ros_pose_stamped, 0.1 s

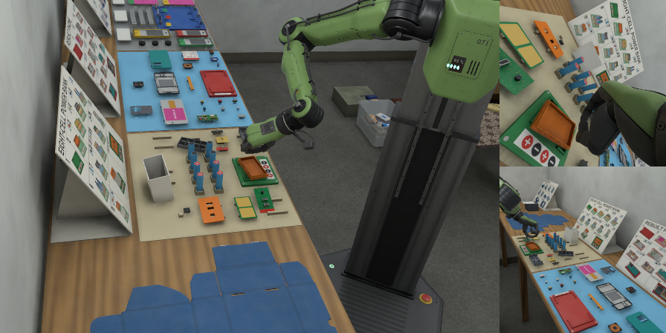R 216 -475 74, -37 -32 -87, 60 -80 4, 0, tips 17 39 106, 19 51 108, 6 43 69, -10 41 61. Base. Camera 1406 -114 922, -77 -24 -59, -36 93 10
pose: {position: {x: 0.2165, y: -0.4752, z: 0.0739}, orientation: {x: 0.919, y: 0.304, z: -0.232, w: 0.096}}
gripper: {position: 0.0000}
thumb: {thumb_x: 0.0171, thumb_y: 0.0393, thumb_z: 0.1064}
index: {index_x: 0.0192, index_y: 0.0512, index_z: 0.1078}
middle: {middle_x: 0.0065, middle_y: 0.0435, middle_z: 0.0687}
ring: {ring_x: -0.0098, ring_y: 0.0414, ring_z: 0.0608}
base: {forward: 0.0000, left: 0.0000, turn_left: 0.000}

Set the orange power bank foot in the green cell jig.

pose: {position: {x: 0.2167, y: -0.4738, z: 0.0643}, orientation: {x: 0.919, y: 0.326, z: -0.201, w: 0.090}}
gripper: {position: 0.0188}
thumb: {thumb_x: 0.0151, thumb_y: 0.0193, thumb_z: 0.1094}
index: {index_x: 0.0152, index_y: 0.0762, index_z: 0.1098}
middle: {middle_x: 0.0065, middle_y: 0.0435, middle_z: 0.0707}
ring: {ring_x: -0.0098, ring_y: 0.0404, ring_z: 0.0658}
